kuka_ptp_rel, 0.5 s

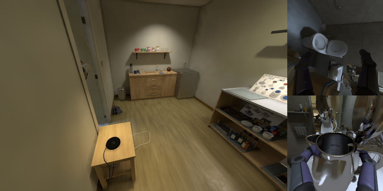R joints -27 -11 31 103 57 -4 106, 54 -652 191, -3 -99 -14, -100 3 0, 106, tips 0 -60 147, 0 62 147. L joints 17 59 -122 107 63 6 -146, 209 214 139, 69 -62 -37, 28 -25 93, 126, tips 0 75 146, 0 -74 147. Torso joints 705. Base. Camera 1176 1137 615, -90 3 -44, 3 100 0

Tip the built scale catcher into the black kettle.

R: PTP_REL {A1 0.17, A2 0.35, A3 0.23, A4 -0.49, A5 -0.20, A6 -0.24, A7 0.26}
R: GRIP(91.7)
L: PTP_REL {A1 0.06, A2 -0.18, A3 0.00, A4 0.39, A5 -0.08, A6 -0.44, A7 -0.50}
SET_base({forward 0.2, left -1.5, turn_left -0.07})
